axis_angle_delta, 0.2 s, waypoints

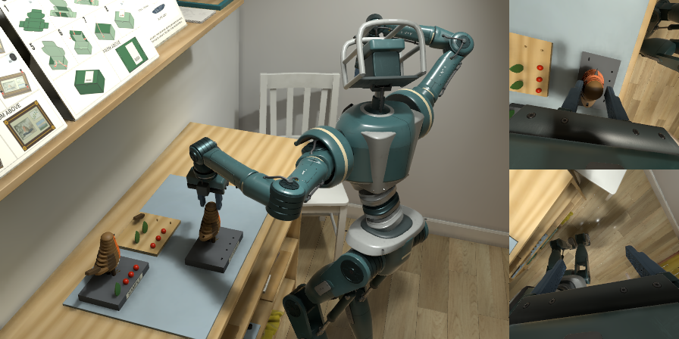R 287 -302 1188, 0 0 -100, 0 -100 0, 110. L 238 483 1019, 10 -18 -98, -87 -50 0, 41. Base. Camera -827 1311 1979, 62 -58 -53, -68 -74 2

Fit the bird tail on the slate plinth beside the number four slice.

right position: 0.0 0.0 0.0
left position: 0.0 0.0 -0.1; rotation: -0.35 0.90 -0.26 0.2; gripper: 4.7
base: 0.0 0.0 0.0
